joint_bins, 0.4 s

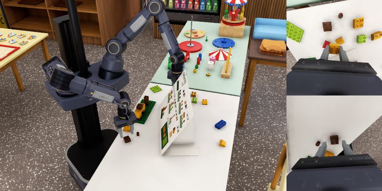R joints 6 68 34 92 -69 57 -100, 477 -37 54, 0 -1 -100, -22 -98 1, 52. L joints 39 33 3 109 -36 31 -77, 366 431 77, 1 1 -100, 94 34 1, 31. Torso joints 549. Base. Camera 1469 -619 1118, -66 47 -58, 61 79 -5

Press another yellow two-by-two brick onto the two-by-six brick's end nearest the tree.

128 128 128 128 128 128 128 120 76 104 101 188 106 103 202 49 128 128 128 128
